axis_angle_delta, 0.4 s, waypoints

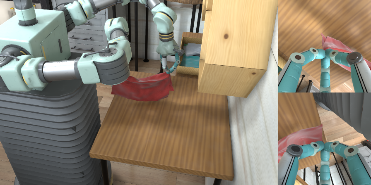R 301 109 173, -18 17 -97, -70 67 24, 0, tips 0 -9 145, 5 4 144, -6 5 143. L 542 178 175, 14 -5 -99, -24 -97 1, 0, tips 0 9 145, 6 -3 144, -8 -3 145. Base. Camera 621 -846 846, -16 77 -62, 98 21 0

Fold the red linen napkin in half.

right position: 0.0 0.1 0.0; thumb: 0.0 1.0 -0.5; index: -1.0 -0.7 -0.7; middle: 1.0 -0.7 -0.6
left position: 0.0 0.0 0.0; rotation: -0.54 -0.18 0.82 0.7; thumb: 0.0 -0.8 -0.4; index: -1.1 0.6 -0.7; middle: 1.3 0.6 -0.8
base: 0.0 0.0 0.0
